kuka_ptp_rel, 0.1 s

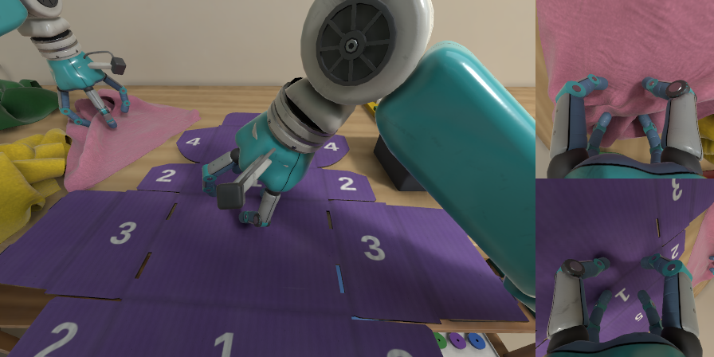R joints 25 3 -39 110 25 -93 40, 379 35 28, 24 46 -85, 91 19 37, 58, tips 0 -35 122, 36 0 123, 0 36 123, -36 0 123. L joints 51 26 -10 53 30 -91 48, 623 357 26, 19 -1 -98, -73 -67 -14, 63, tips 0 39 123, 38 0 123, 0 -38 123, -38 0 123. Torso joints 490. Base. Head 0 40. Camera 161 0 233, 76 0 -64, 0 -100 0

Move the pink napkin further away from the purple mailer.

R: GRIP(63.3)
R: SET_thumb({thumb_x 0.0, thumb_y -1.0, thumb_z 0.0})
L: PTP_REL {A1 0.04, A2 -0.01, A3 0.00, A4 -0.12, A5 0.00, A6 0.07, A7 -0.04}
L: GRIP(63.3)
